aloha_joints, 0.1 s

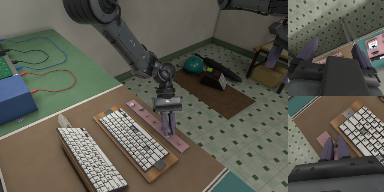R joints 30 42 -117 90 45 -67 -81, 310 -297 41, 57 -34 -75, -51 -86 0, 15. L joints 14 -8 -29 91 19 -104 63, 462 9 248, 1 -10 -100, 77 -63 7, 94. Torso joints 673. Base. Camera 595 -657 569, -59 50 -63, 63 77 2
[0.237, -0.136, -0.514, 1.589, 0.330, -1.818, 1.096, 1.00, 0.520, 0.726, -2.043, 1.570, 0.788, -1.172, -1.405, 0.16, 0.673, 0.000, 0.000, 0.000]

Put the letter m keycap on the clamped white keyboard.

[0.237, -0.136, -0.515, 1.589, 0.331, -1.818, 1.097, 1.00, 0.556, 0.759, -2.158, 1.584, 0.858, -1.055, -1.494, 0.12, 0.673, 0.000, 0.000, 0.000]
